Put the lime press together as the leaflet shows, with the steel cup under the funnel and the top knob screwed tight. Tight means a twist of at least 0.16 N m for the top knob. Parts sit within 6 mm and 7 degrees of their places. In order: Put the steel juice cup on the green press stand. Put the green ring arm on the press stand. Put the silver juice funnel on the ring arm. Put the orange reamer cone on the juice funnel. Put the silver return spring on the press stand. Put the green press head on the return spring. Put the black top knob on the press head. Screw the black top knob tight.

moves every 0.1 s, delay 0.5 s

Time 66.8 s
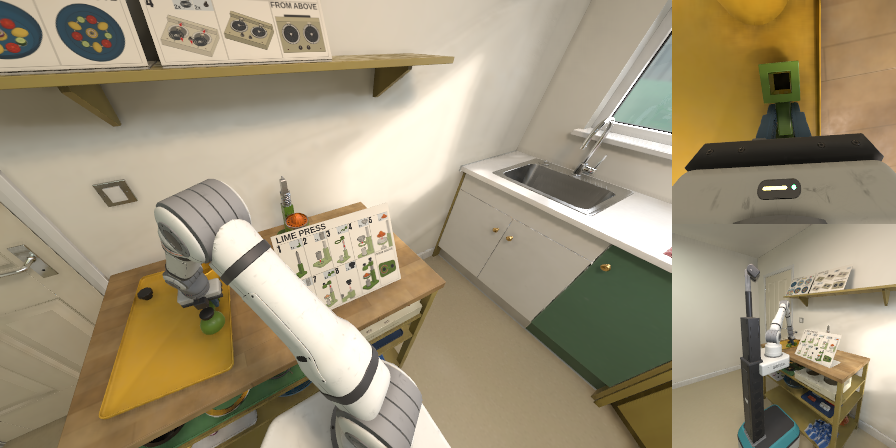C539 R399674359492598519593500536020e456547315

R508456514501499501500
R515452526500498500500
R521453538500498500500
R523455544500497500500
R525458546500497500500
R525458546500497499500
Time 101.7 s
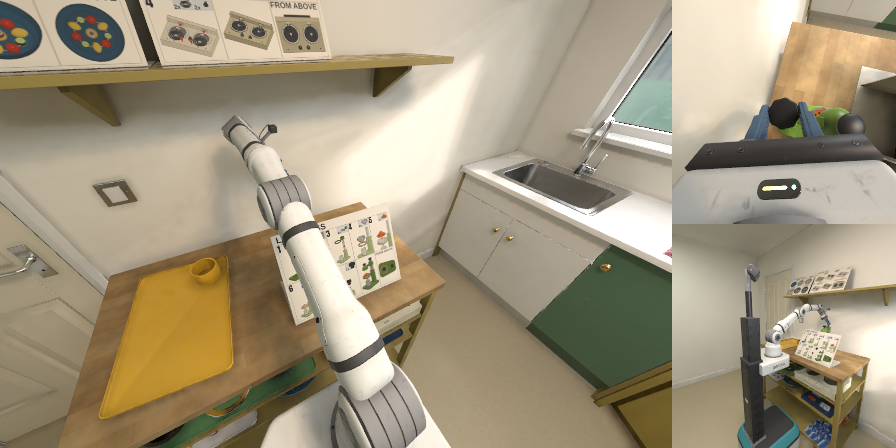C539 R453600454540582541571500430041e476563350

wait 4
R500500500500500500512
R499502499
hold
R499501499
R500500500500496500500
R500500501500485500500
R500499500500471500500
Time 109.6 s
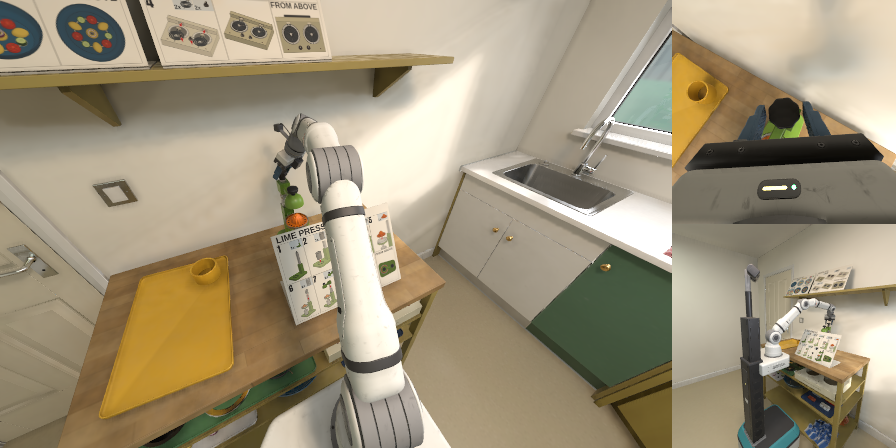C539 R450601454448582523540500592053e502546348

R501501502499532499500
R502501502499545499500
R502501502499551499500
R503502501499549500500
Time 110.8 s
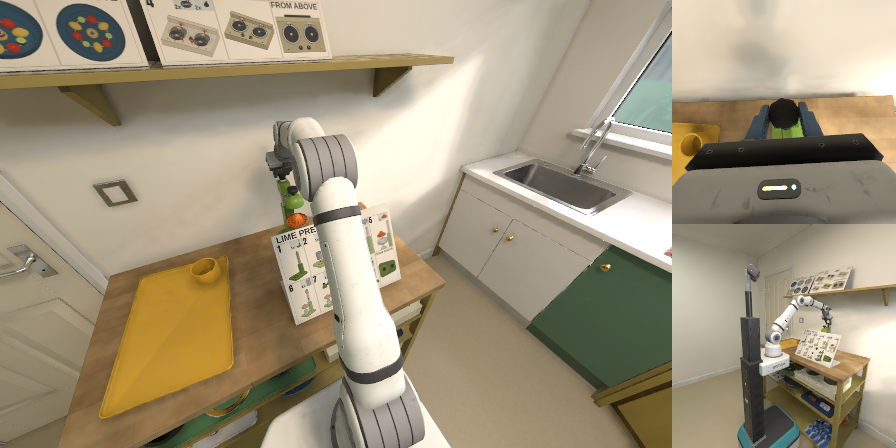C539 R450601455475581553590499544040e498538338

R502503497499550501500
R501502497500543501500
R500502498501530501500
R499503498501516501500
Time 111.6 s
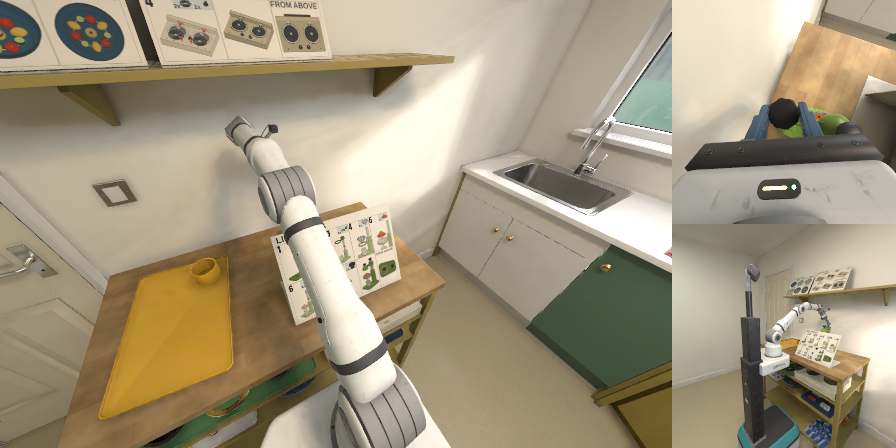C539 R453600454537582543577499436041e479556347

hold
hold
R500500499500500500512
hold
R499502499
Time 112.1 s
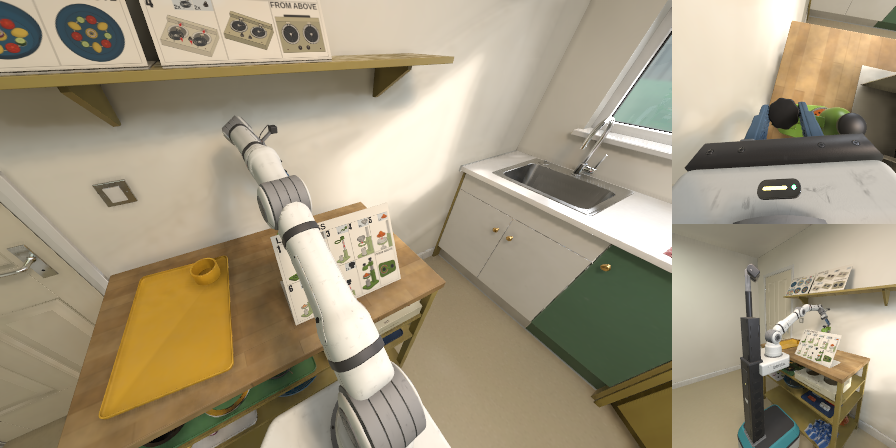C539 R453600454540582541571500430040e476563351

hold
hold
R500499500500492500500
R499499501500480500500
R499498500501465500500
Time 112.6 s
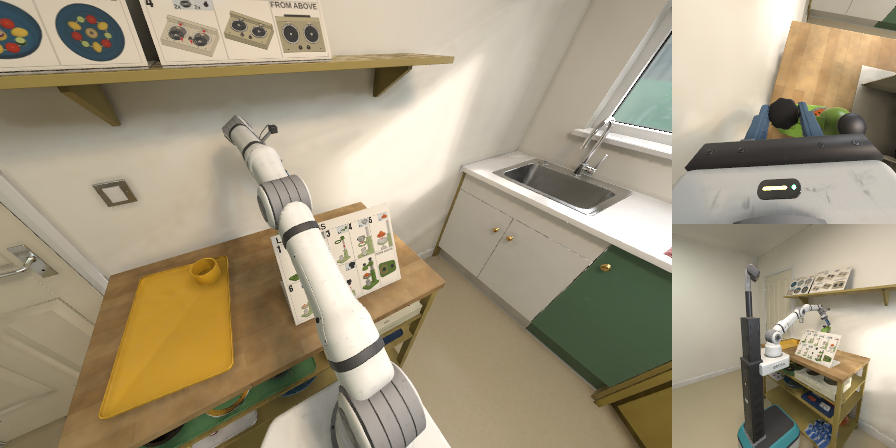C539 R453600454540582541571500430040e476563350

R498499500501453500500
R498499499500449500500
R498499500500452501500
R498499501500458501500
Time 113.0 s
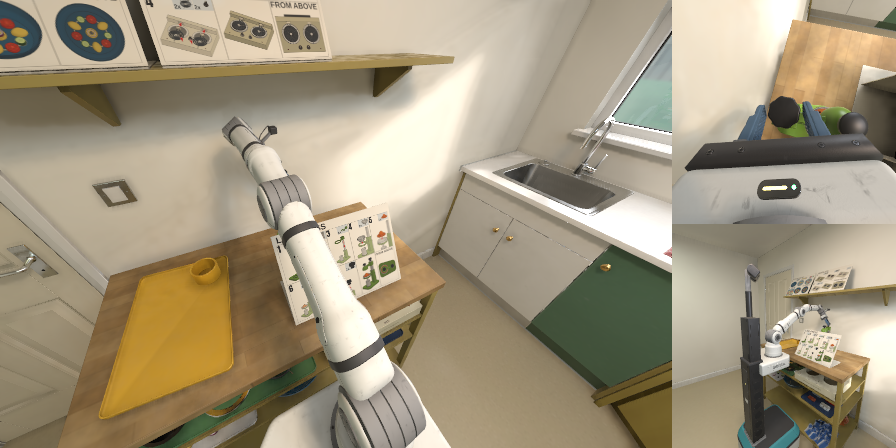C539 R452601454539582542574500432052e477561349

R498499500501463500500
R498499500501465500500
R498499499500465500500
R499500500500463500500
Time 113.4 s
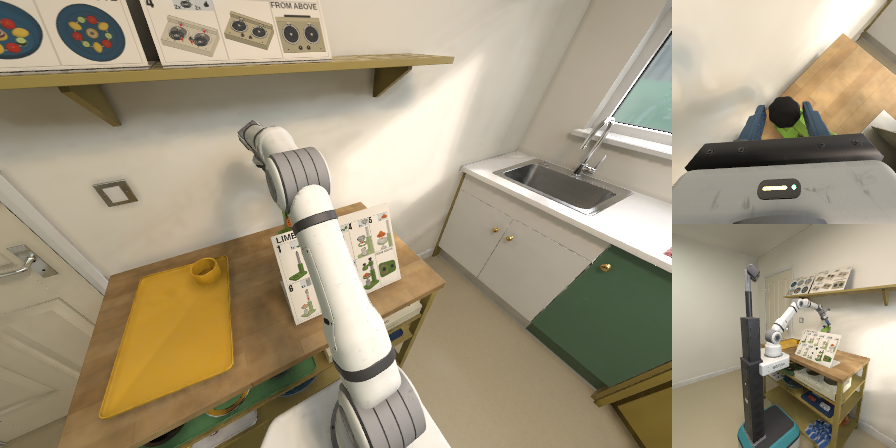C539 R451601455515582556597499475052e488542339

R499500499500460500500
R498500498500454500500
R497500498500448500485
R498500498500451500500
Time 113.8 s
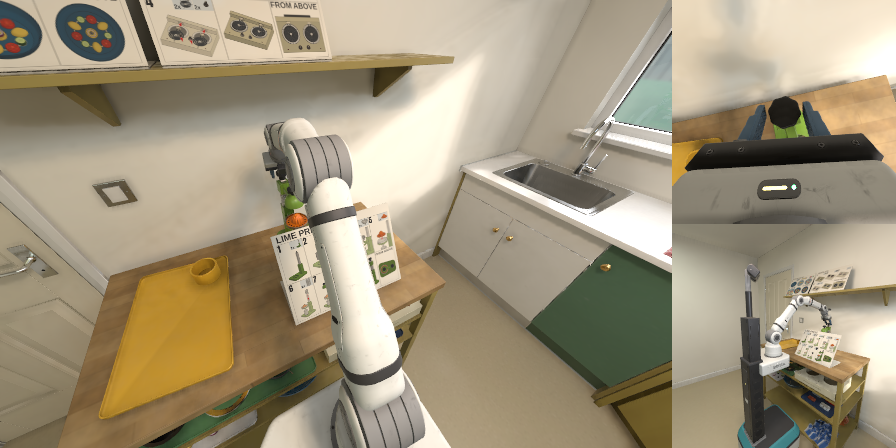C539 R450601454479582553593500538052e496538337

R499501498500460501500
R500500497500475501500
R501500499501489500500
R501501500501506499500
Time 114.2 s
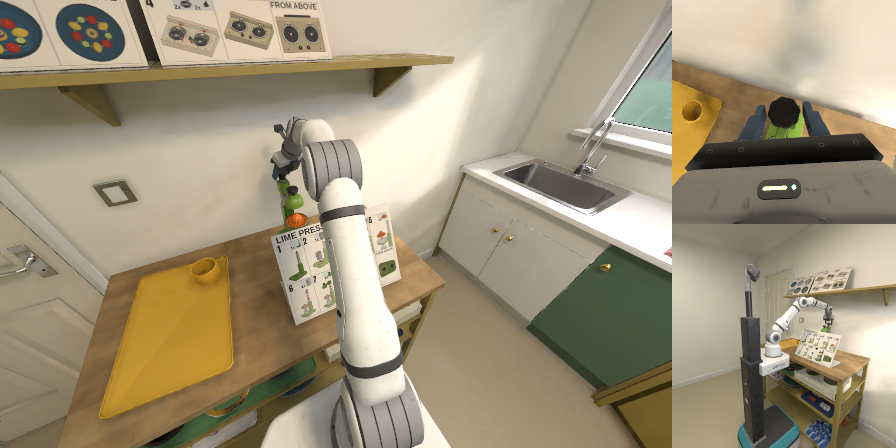C539 R450601454454582533559500581052e501543345

R501501501500521499496
R501501502500536499500
R502501502499548499500
R503501502499551500500
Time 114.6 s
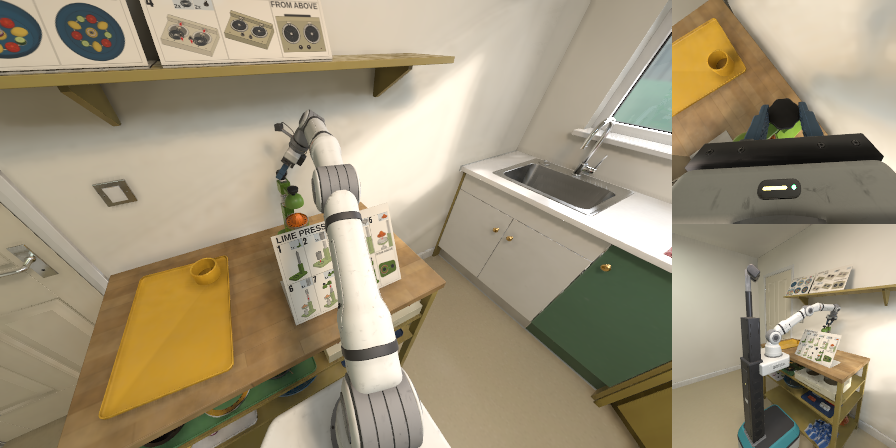C539 R449601453442582503507501600041e503561360

R503501501499547500500
R503501500499541500500
R502501500499537501500
R502501499499535501500
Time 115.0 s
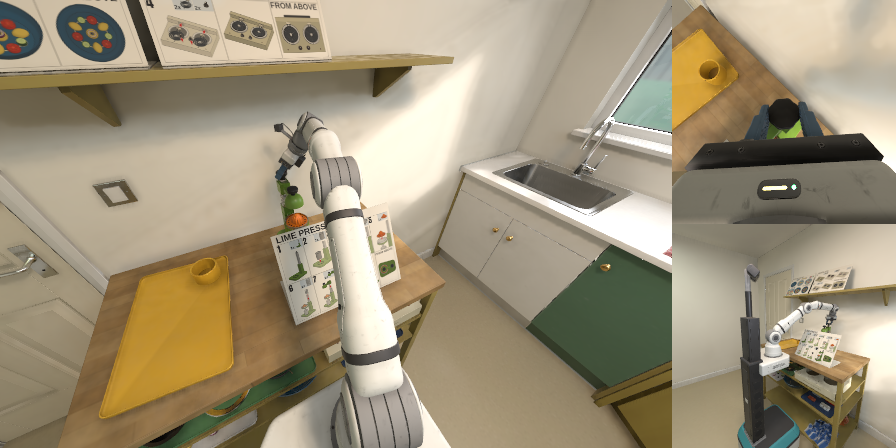C539 R449601454445582518530500595041e502551353

R502501499499535501500
R502502498498537501500
R502502498498541501500
R502502498499546501500
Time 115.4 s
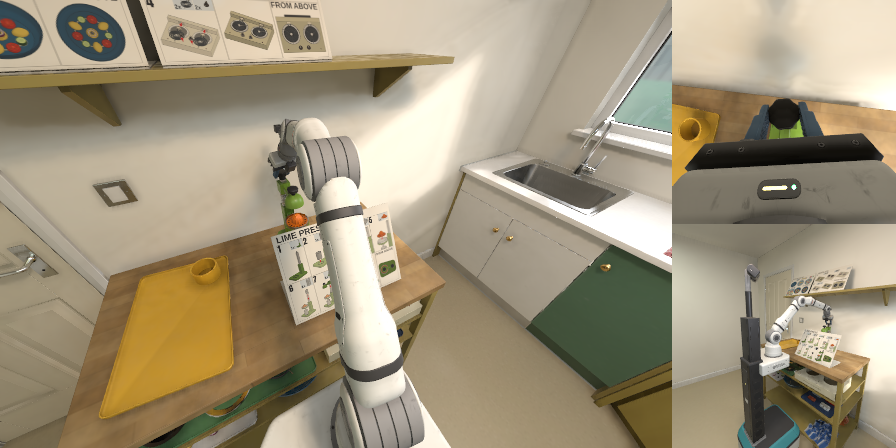C539 R450601455468582548582499557041e499539339

R502502497500552501500
R502502497500549501500
R501502497500540501500
R500502497501524501500
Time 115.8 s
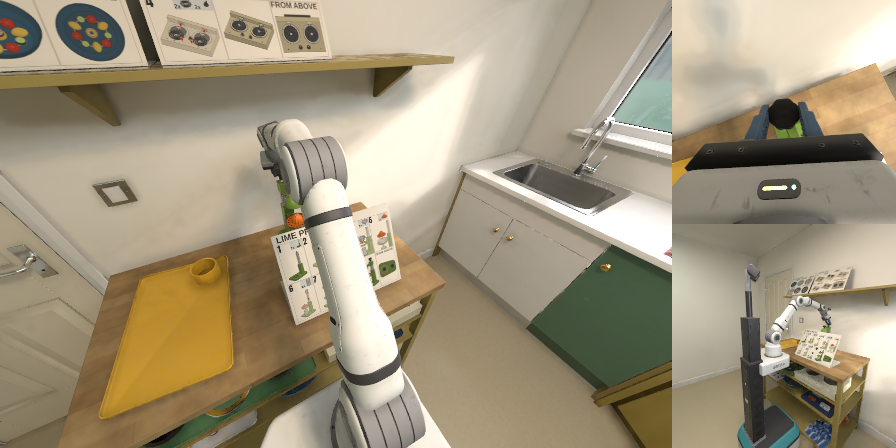C539 R451601455495582557599499511041e493539337

R499502498501511501500
hold
hold
R500500500500500500500
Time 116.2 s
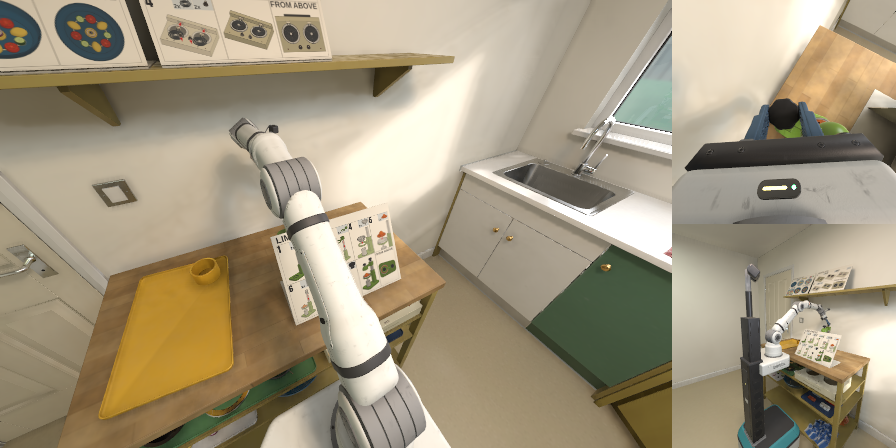C539 R453601454532582548585499447041e481553345

hold
hold
hold
hold
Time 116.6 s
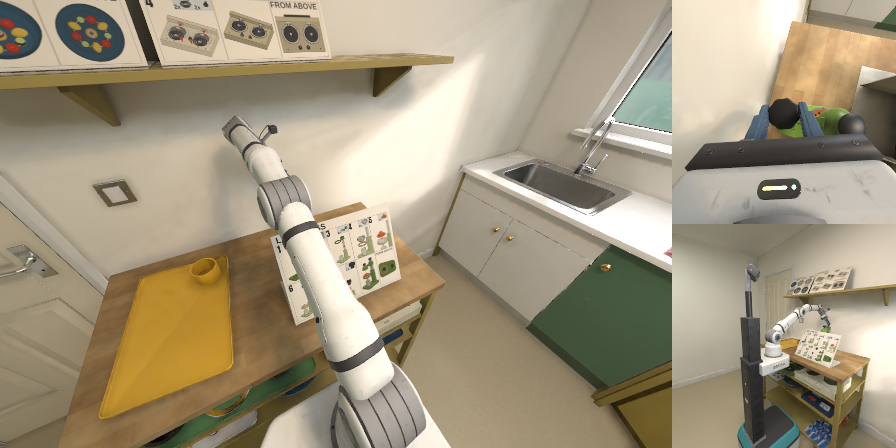C539 R453601454541582541571500430041e476563351

R499500499500500500512
R499501499
R499502498500501500500
hold
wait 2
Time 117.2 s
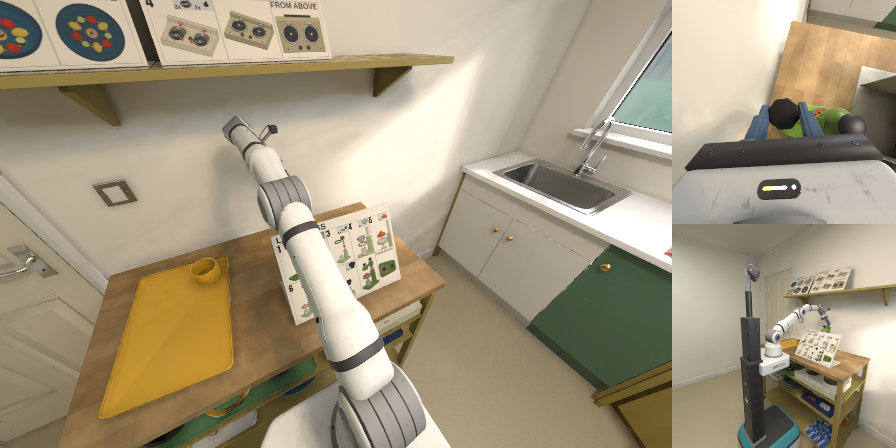C539 R453601454540582541571500430041e476563351

R500499501500493501500
R499500501501482501500
R499498501501468500500
R498498499501455500500
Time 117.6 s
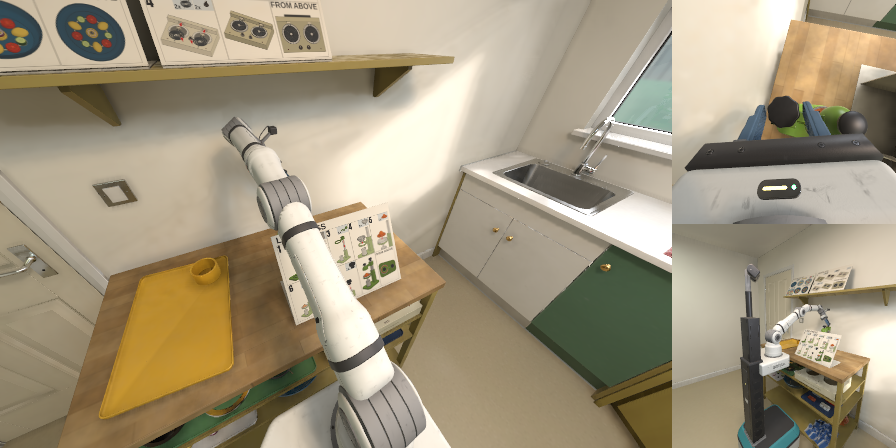C539 R452601454541582540571499429053e476563351

R497499500500450500500
R499499500500452500500
R498499500500457500500
R497499500501461501500
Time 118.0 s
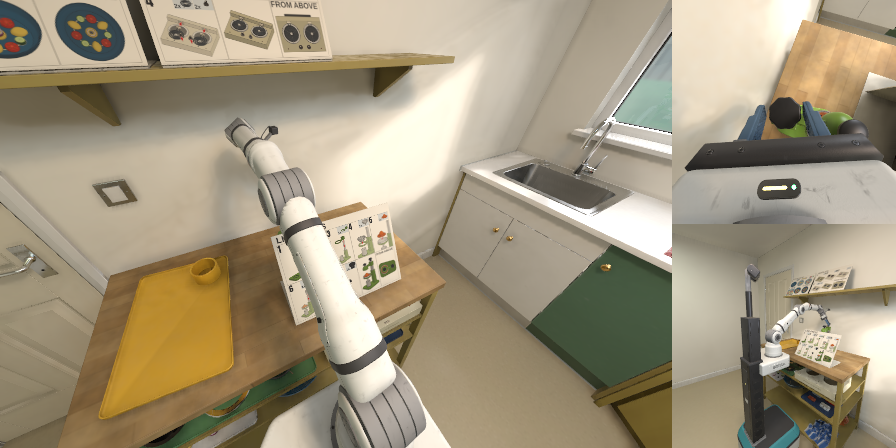C539 R452602454536582545578500437053e479557347

R498499500501464501500
R499499500500465500500
R499499499500464500500
R498500499500461500500
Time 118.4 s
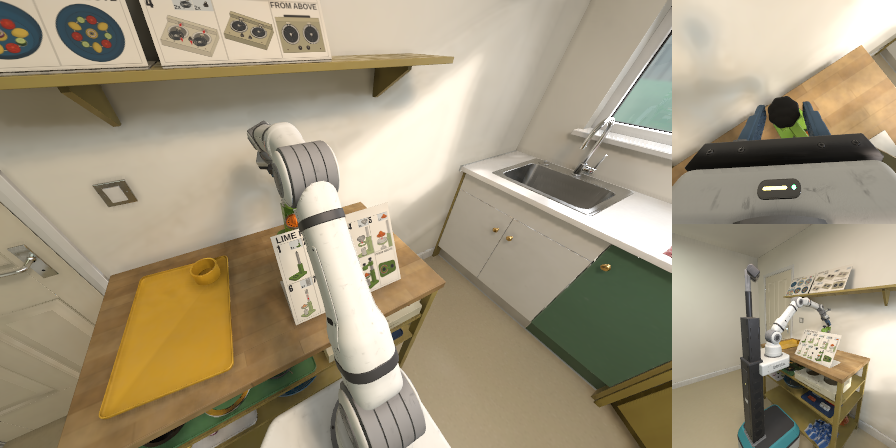C539 R451601454498582557600499504053e490541338

R498500498500455500500
R497500498500449500500
R498500498501450500484
R499501498501458500500
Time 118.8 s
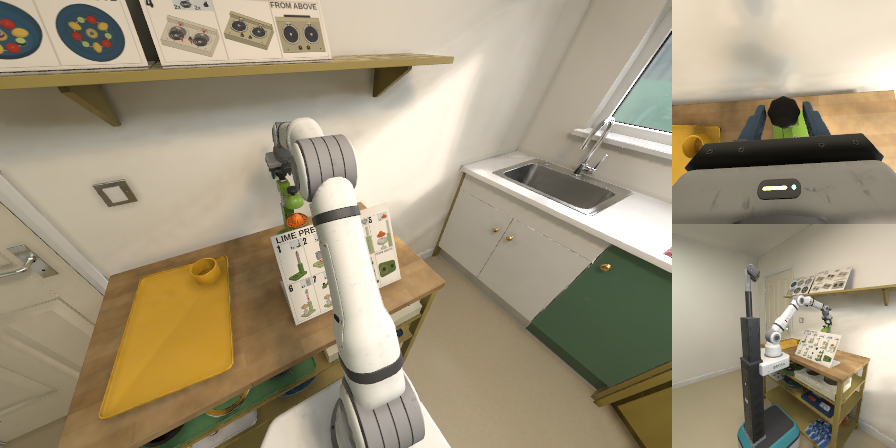C539 R450601454473582551589500546053e498538338

R500500497500471500500
R500501498500486500500
R500501500500503500500
R500501501500518500500
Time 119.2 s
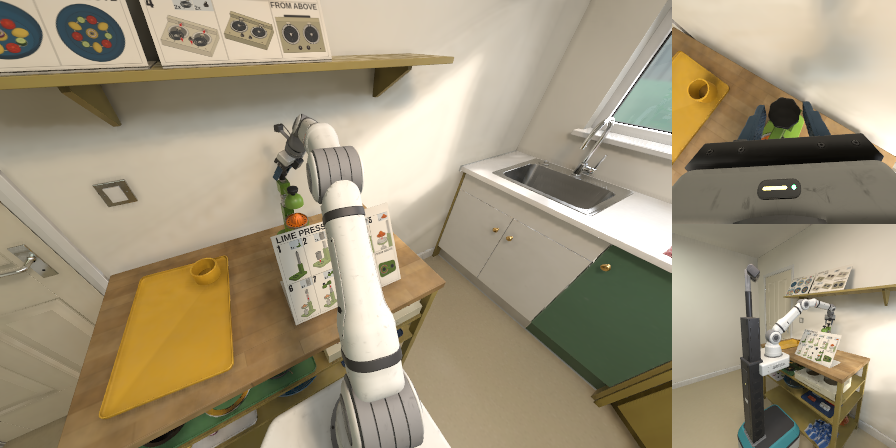C539 R450601454449582526546500589053e502546348

R501501502499533500500
R501501502499546500500
R502501502499551499500
R502501502498548500500
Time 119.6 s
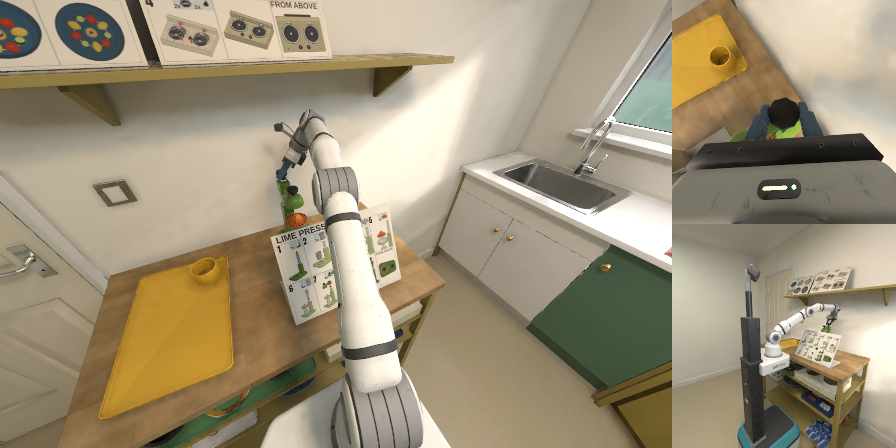C539 R449601453442582503505500600041e502562360

R502501501498542500500
R502501500499538501500
R502501500499535501500
R502501499499535501500
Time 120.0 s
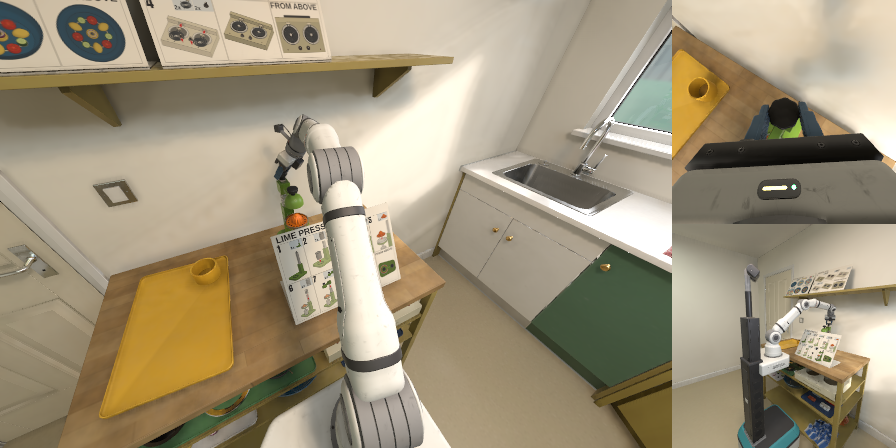C539 R449601454451581531552499585041e502546349

R502502499499536501500
R502502499499540501500
R502502498499545502500
R502502498499551502500
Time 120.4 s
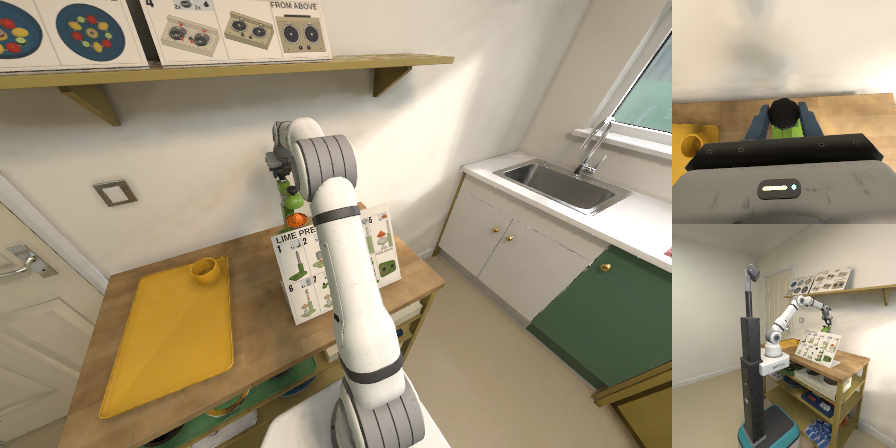C539 R450601455473582551588499548041e498538338

R502502497499549502500
R501502498500542501500
R500502498501528501500
R499502498501514501500
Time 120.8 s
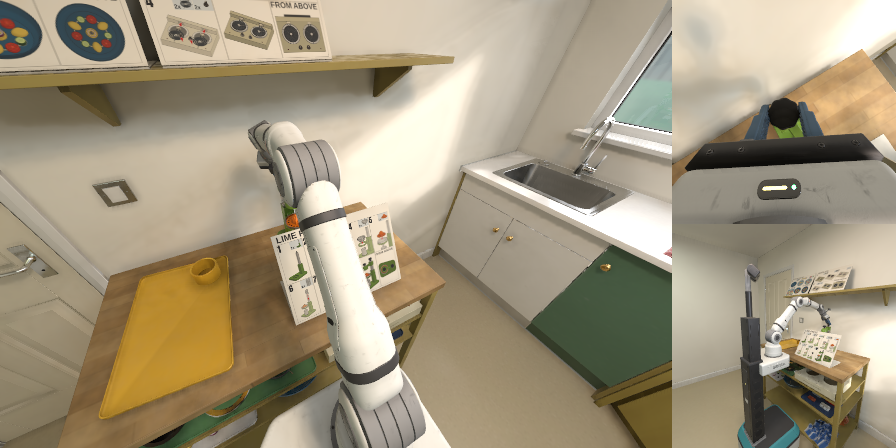C539 R452601455506582557600499491041e491540338

hold
hold
hold
R500500500500500500500
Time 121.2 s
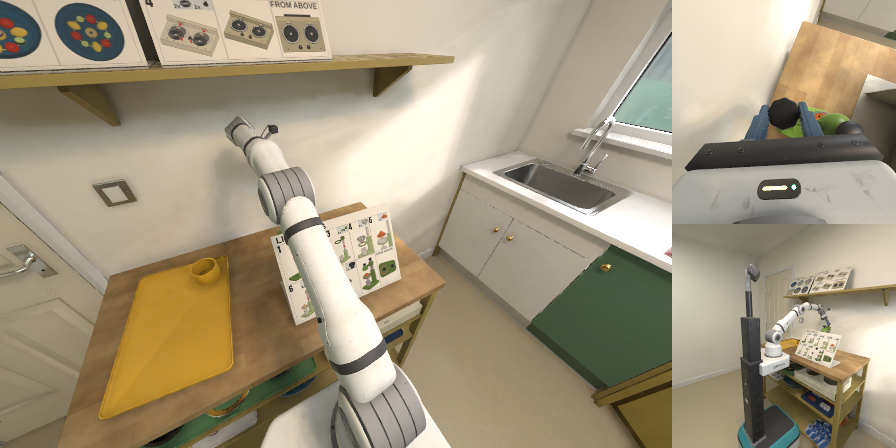C539 R453601454538582543576499434041e479557347

hold
hold
hold
R500500499500500500512
R499501499
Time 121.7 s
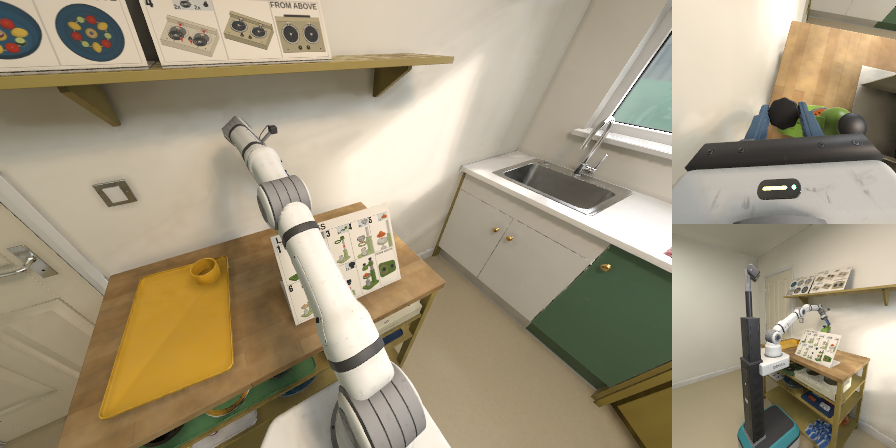C539 R453601454540582541571500430041e476563350

R499501499
hold
R500500500500496500500
R499500501500485500500
R499499501500471500500
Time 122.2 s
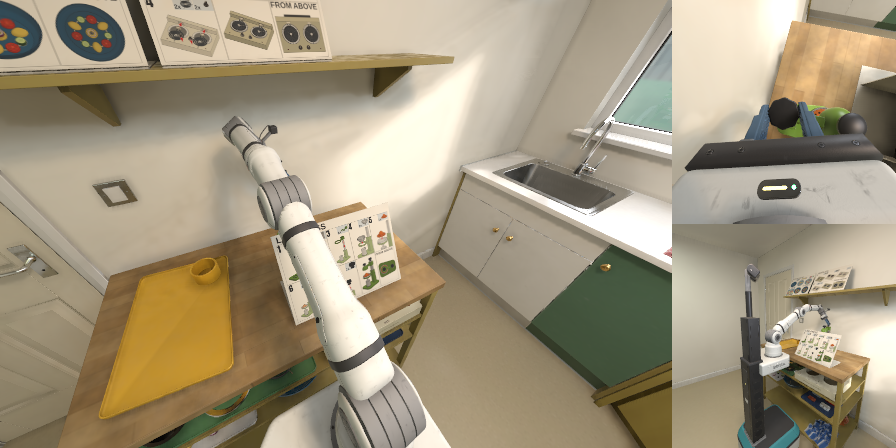C539 R453601454540582541571500430041e476563351

R499498500501457501500
R498498499501450501500
R498499499501451500500
R498499500500456500500
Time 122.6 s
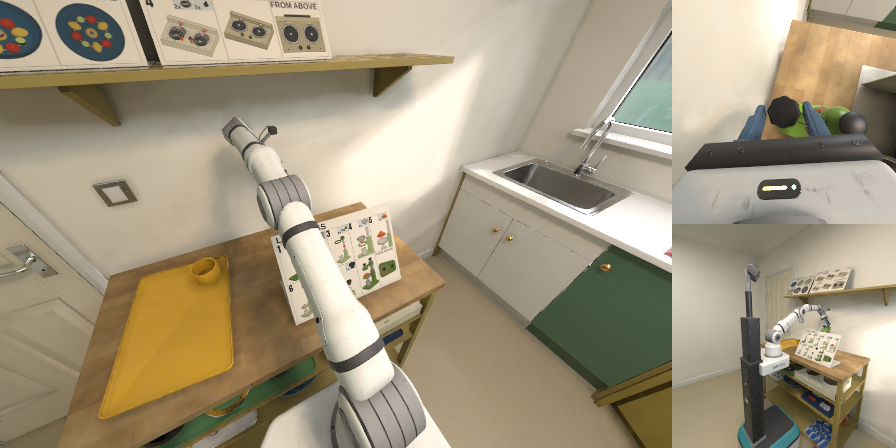C539 R452601454540582541571500430053e476562350

R498499501500461500500
R499499501500464500500
R498499500500465500500
R498500499500464500500
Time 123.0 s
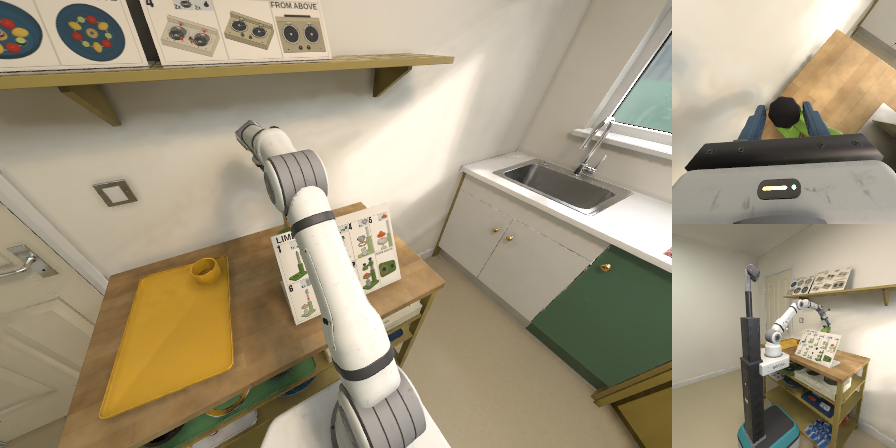C539 R451601455513582556597500477053e487543340

R498500499500461500500
R498500498501457500500
R498500498501450500500
R498500498500449501484
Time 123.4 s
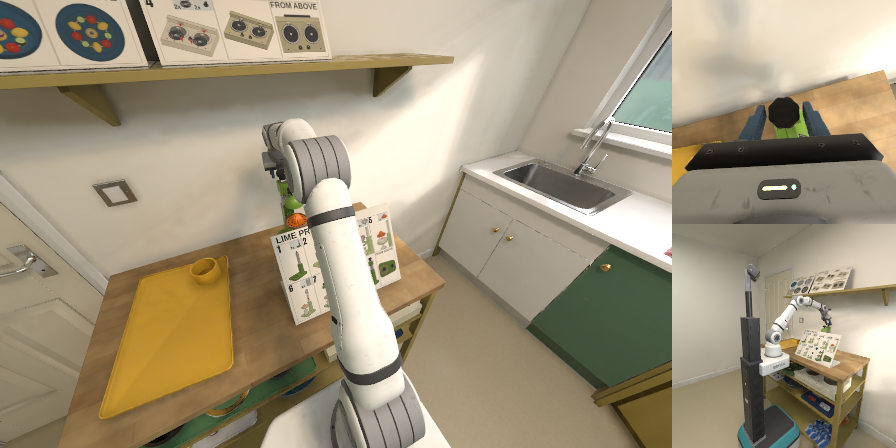C539 R451601454481582554594500533053e496538337

R499500498500456501500
R499501498500468500500
R500500497500483500500
R500500500500499500500
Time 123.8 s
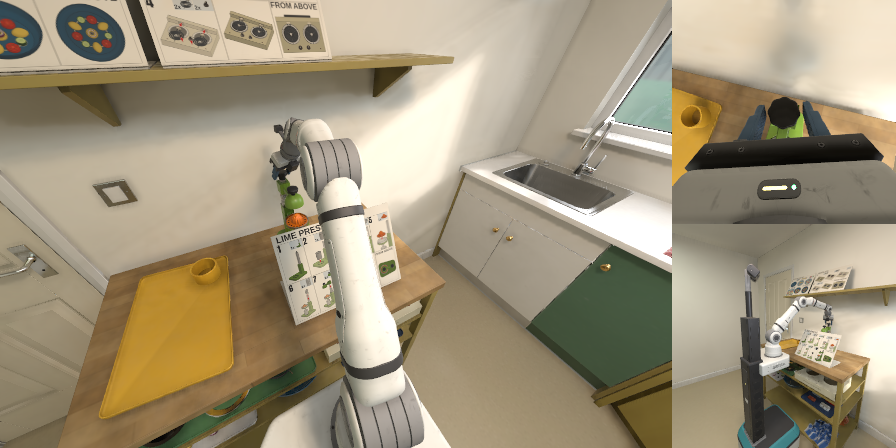C539 R450601454460582540570500571053e501542344

R501500501500516500500
R501500502500531500500
R501501502499544500500
R502501502499550499500
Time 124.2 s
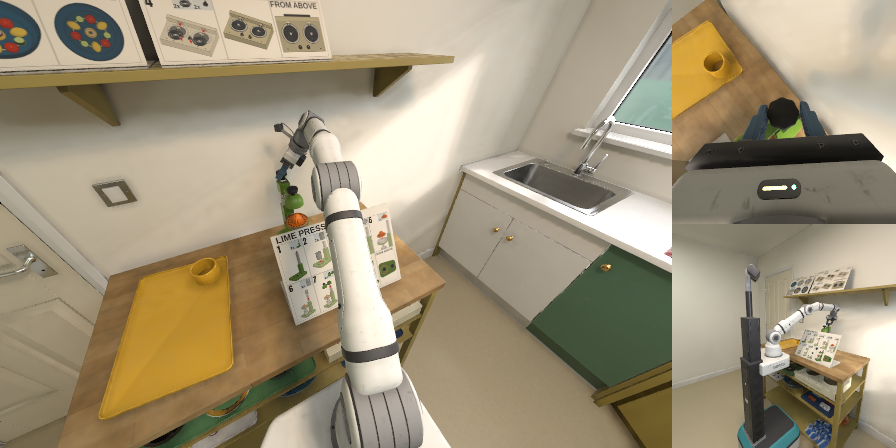C539 R449601453443582505509500600042e502559359

R502501502499549499500
R502501501499544500500
R502501500499538501500
R502501500499535501500
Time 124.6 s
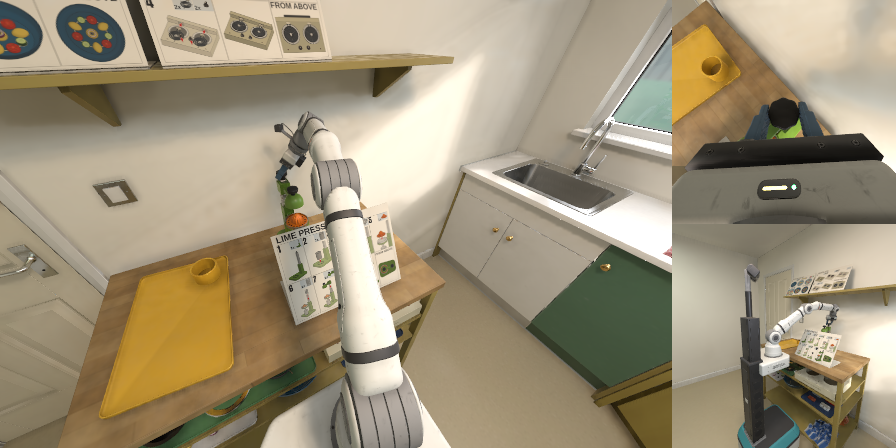C539 R449601454444582515525500597041e503553354

R502501499499535501500
R502501499499536501500
R502502498499539501500
R502502498499544502500
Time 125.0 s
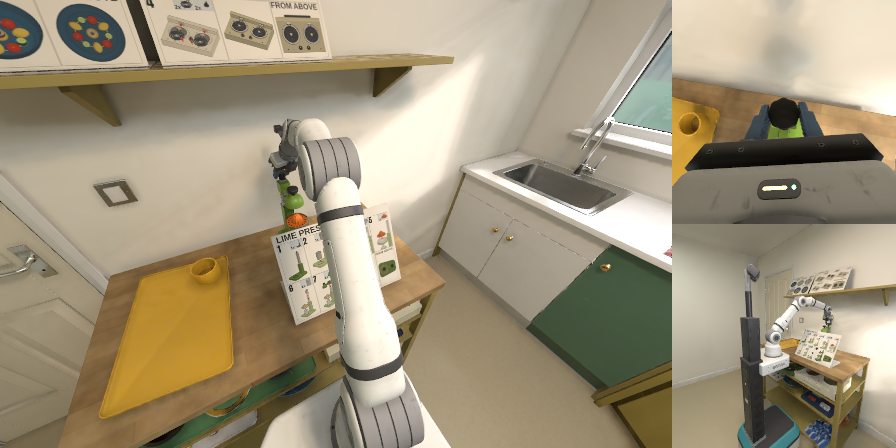C539 R450601455466582546579499561041e499539340

R502502498499550502500
R502502497499551501500
R501502497500543501500
R500502498501531501500
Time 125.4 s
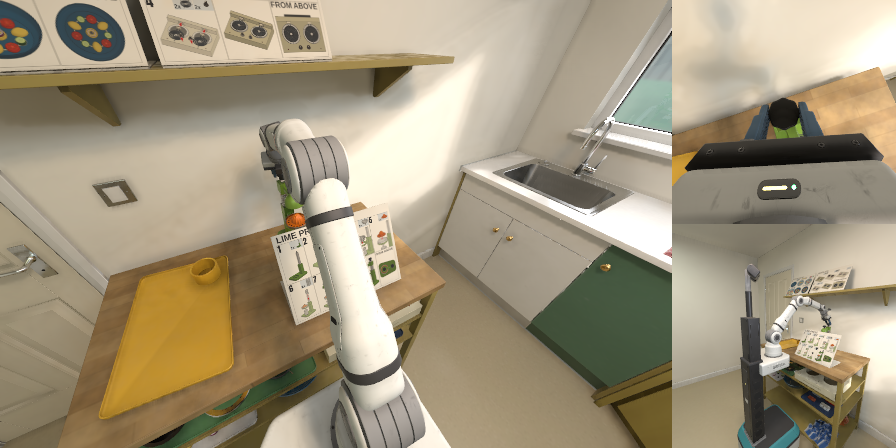C539 R451601455492582557599499516041e493538337

R499502498501516501500
R499502498501506501500
hold
hold
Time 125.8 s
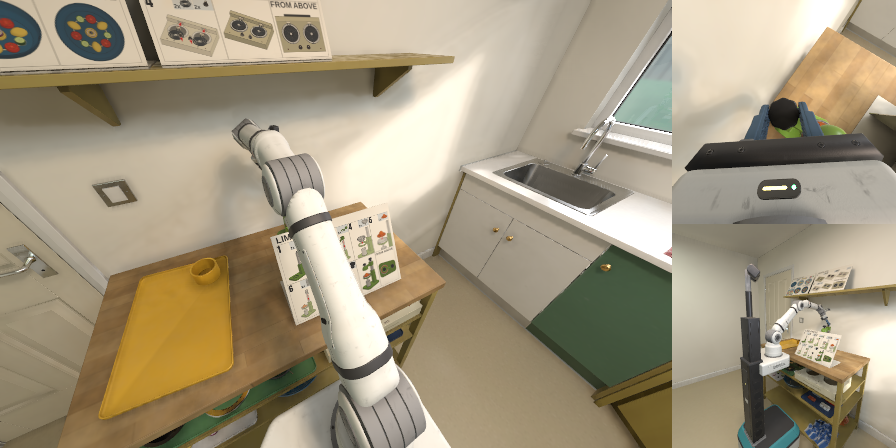C539 R452601454524582552592499460041e482551344

R500500500500500500500
hold
hold
hold
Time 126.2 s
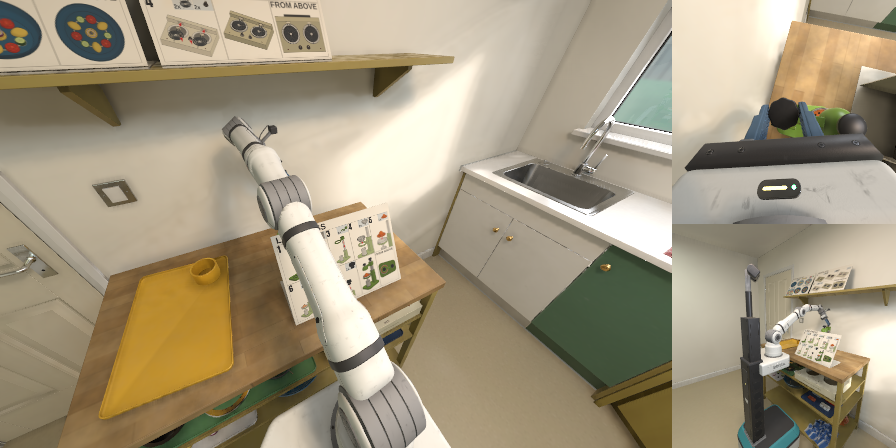C539 R453601454541582541571499430041e476563350

hold
hold
hold
hold
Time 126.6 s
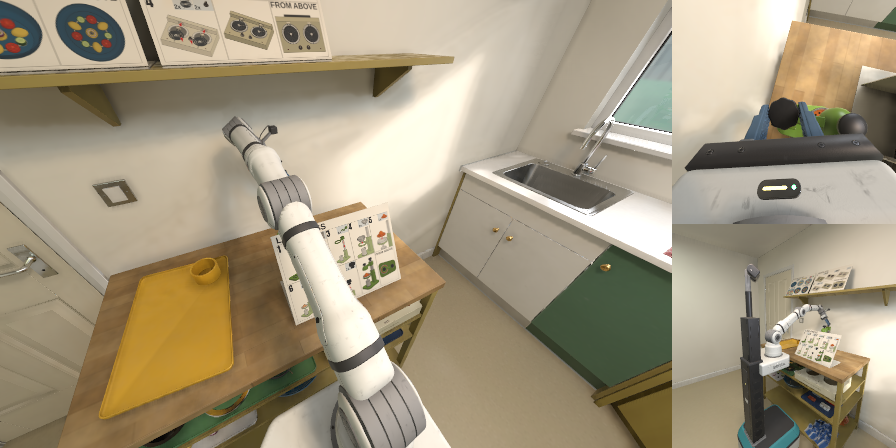C539 R453601454540582541571500430041e476563351

R500500500500500500512
R500501499
R499502499
hold
R499500499500499500500
R500499500500490500500
R499499501500477500500
R499498500500462501500
R498499500500452501500
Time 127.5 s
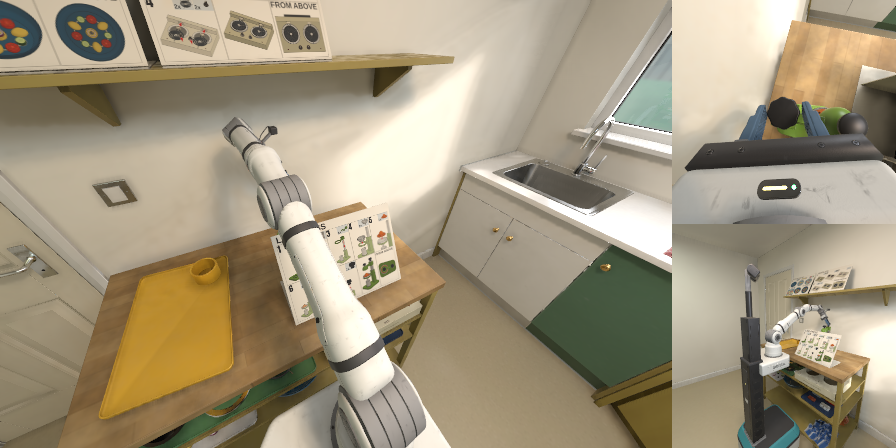C539 R453601454540582541571500430053e476562350

R498499500501450501500
R498499500501454500500
R498498500501459500500
R498499500500463500500
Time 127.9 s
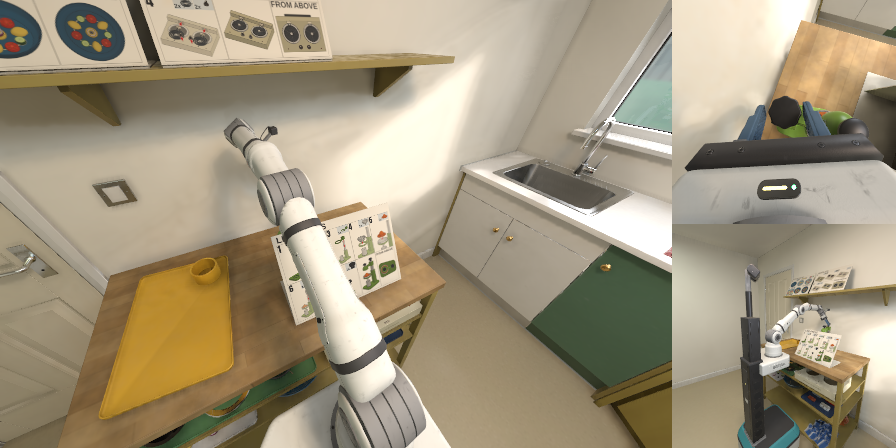C539 R452602454537582544577500437053e479555346

R499499500500465500500
R498499500500465500500
R498499499500462500500
R498500499500459500500
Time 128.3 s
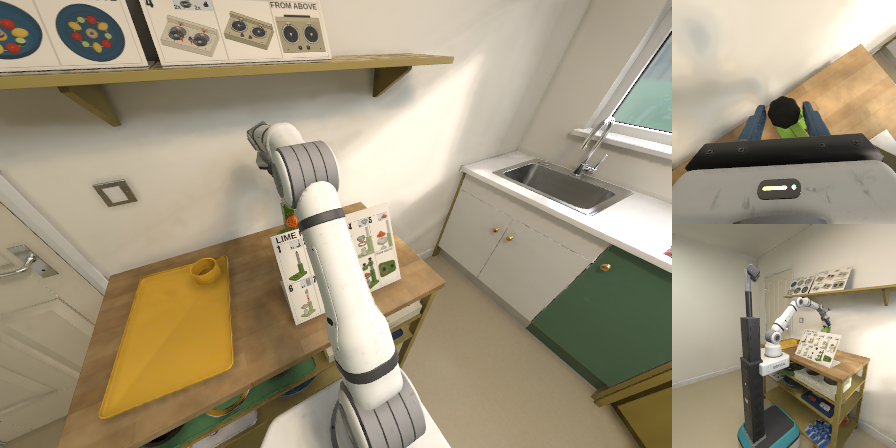C539 R451602454499582557600500503053e491540338

R498500498500453500500
R498500498501448500484
R499500498501452501500
R499501498500462501500
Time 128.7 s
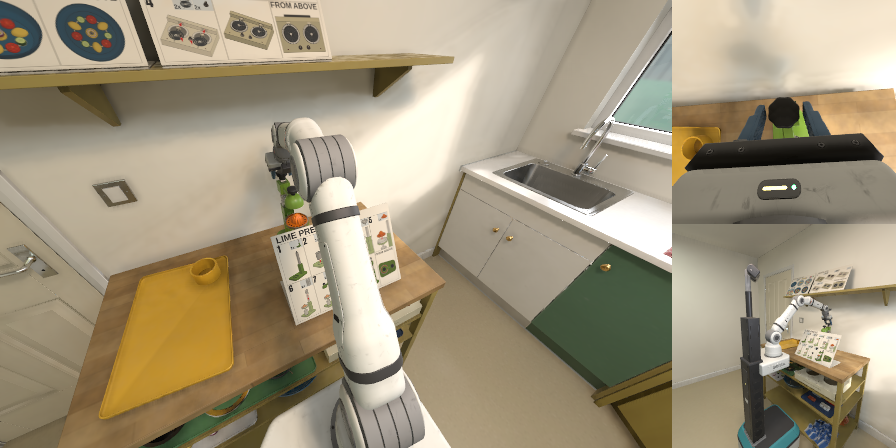C539 R450601454471582549586500550053e498538339

R500501497500478500500
R500501499
R500501500500509500500
R500501501500524500500
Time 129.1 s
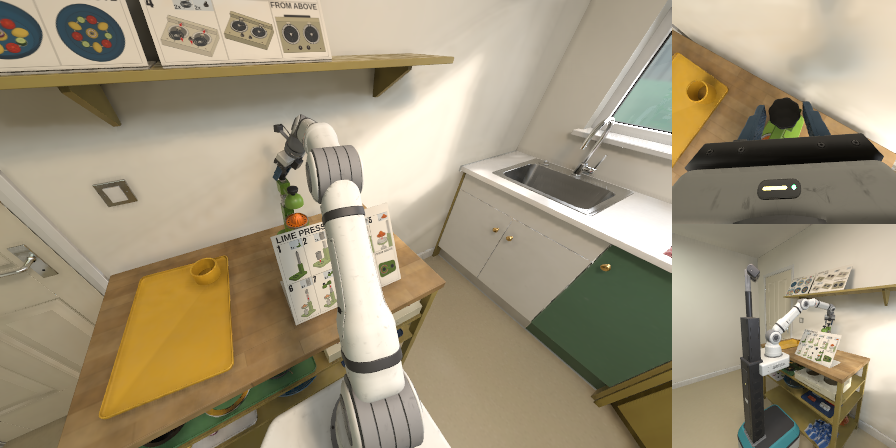C539 R449601454448582523540500592053e502548350

R501501502500539499500
R501502502499549499500
R502502502499550500500
R502502501499546500500
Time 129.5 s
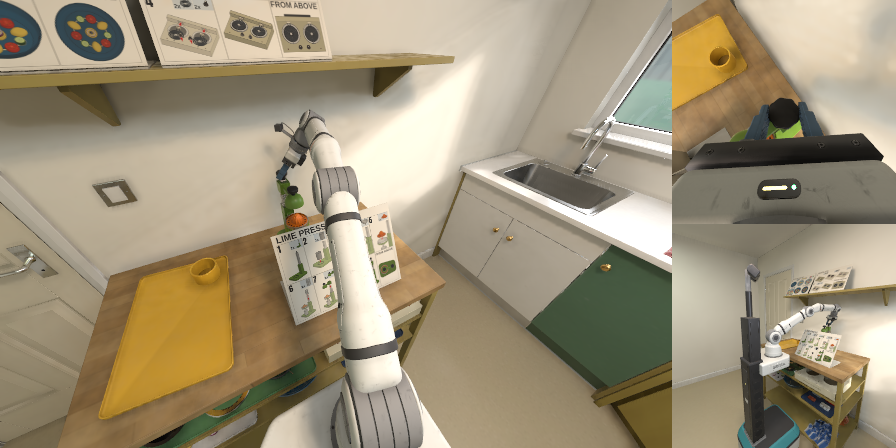C539 R449601453442582503505500600041e503562360

R502502501498540500500
R502502500498537501500
R502502500499535501500
R502502499499535501500
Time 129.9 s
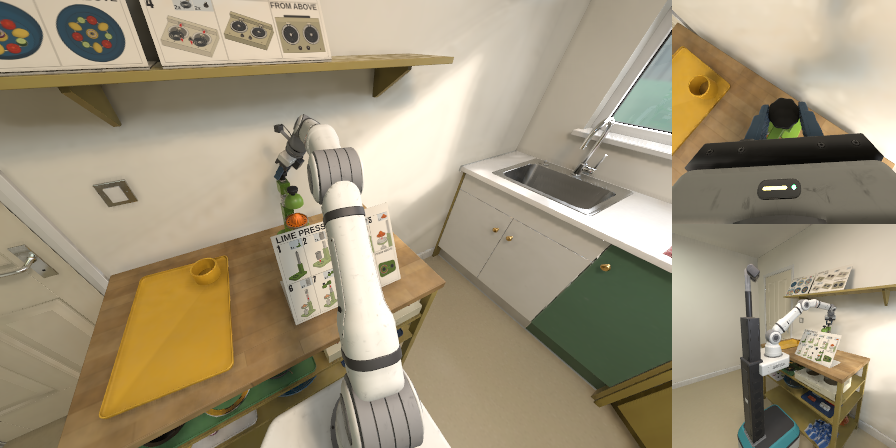C539 R449601454450582529550499586041e502545347

R502502499498538501500
R502502498498542502500
R502503498499547502500
R502503498500551501500
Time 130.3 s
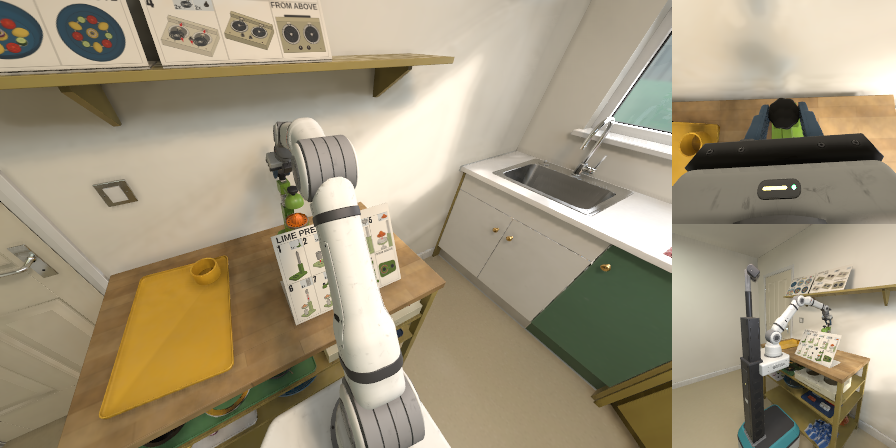C539 R451601455476582552590499544041e497538338

R502503498500547501500
R501503498500538501500
R500503498501522501500
R499503499501509501500
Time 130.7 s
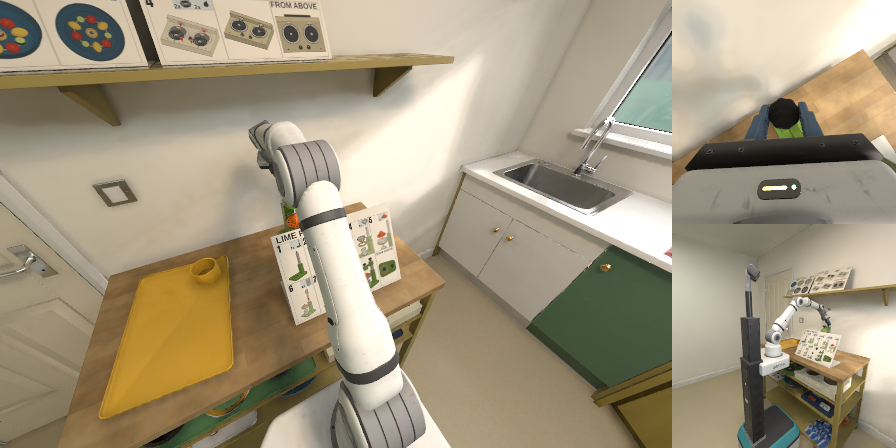C539 R451601455501582557600499500041e490541338

R499503499
hold
hold
R500500500500500500500
